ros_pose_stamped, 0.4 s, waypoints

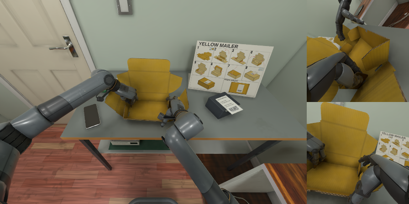R 508 -63 78, 34 36 -87, 93 -30 23, 96, tips 17 -25 116, 30 117 117, 6 117 119, -19 117 116. L 606 128 41, 27 -1 -96, 7 100 1, 0, tips 17 -37 123, 24 -52 125, 6 -52 124, -14 -43 57. Base. Head 0 47. Camera 127 0 555, 68 0 -73, 0 -100 0
right_pose: {position: {x: 0.5077, y: -0.0632, z: 0.0775}, orientation: {x: -0.766, y: -0.590, z: -0.251, w: 0.042}}
right_gripper: {position: 0.0960}
right_thumb: {thumb_x: 0.0168, thumb_y: -0.0251, thumb_z: 0.1162}
right_index: {index_x: 0.0302, index_y: 0.1165, index_z: 0.1175}
right_middle: {middle_x: 0.0056, middle_y: 0.1169, middle_z: 0.1189}
right_ring: {ring_x: -0.0190, ring_y: 0.1166, ring_z: 0.1156}
left_pose: {position: {x: 0.6061, y: 0.1279, z: 0.0413}, orientation: {x: 0.035, y: 0.990, z: 0.000, w: 0.135}}
left_gripper: {position: 0.0000}
left_thumb: {thumb_x: 0.0173, thumb_y: -0.0373, thumb_z: 0.1232}
left_index: {index_x: 0.0239, index_y: -0.0519, index_z: 0.1253}
left_middle: {middle_x: 0.0056, middle_y: -0.0519, middle_z: 0.1237}
left_ring: {ring_x: -0.0135, ring_y: -0.0427, ring_z: 0.0568}
base: {forward: 0.0000, left: 0.0000, turn_left: 0.000}
head: {pan: 0.000, tilt: 0.820}

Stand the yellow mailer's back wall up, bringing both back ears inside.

right_pose: {position: {x: 0.5414, y: -0.0647, z: 0.0672}, orientation: {x: -0.767, y: -0.593, z: -0.239, w: 0.053}}
right_thumb: {thumb_x: 0.0166, thumb_y: -0.0240, thumb_z: 0.1171}
right_index: {index_x: 0.0301, index_y: 0.1114, index_z: 0.1203}
right_middle: {middle_x: 0.0056, middle_y: 0.1144, middle_z: 0.1204}
right_ring: {ring_x: -0.0179, ring_y: 0.1111, ring_z: 0.1187}
left_pose: {position: {x: 0.6075, y: 0.1282, z: 0.0330}, orientation: {x: 0.037, y: 0.991, z: 0.001, w: 0.131}}
left_thumb: {thumb_x: 0.0190, thumb_y: -0.0521, thumb_z: 0.1184}
left_index: {index_x: 0.0229, index_y: -0.0398, index_z: 0.1203}
left_middle: {middle_x: 0.0056, middle_y: -0.0513, middle_z: 0.1234}
left_ring: {ring_x: -0.0135, ring_y: -0.0428, ring_z: 0.0568}
base: {forward: 0.0000, left: 0.0000, turn_left: 0.001}
